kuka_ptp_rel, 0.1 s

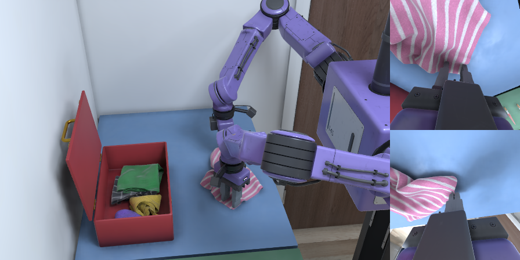R joints 137 55 28 126 -58 -73 72, 392 -261 43, -6 -1 -100, 3 -100 1, 2. L joints 111 5 58 100 -53 -68 -36, 404 -37 15, -1 1 -100, -66 75 1, 30. Torso joints 671. Base. Camera 560 856 890, -5 -82 -57, -100 7 -2

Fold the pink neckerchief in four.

R: PTP_REL {A1 -0.05, A2 -0.02, A3 0.02, A4 -0.07, A5 0.03, A6 0.01, A7 -0.05}
R: GRIP(2.6)
L: PTP_REL {A1 -0.03, A2 -0.02, A3 -0.01, A4 -0.07, A5 0.03, A6 -0.01, A7 -0.05}
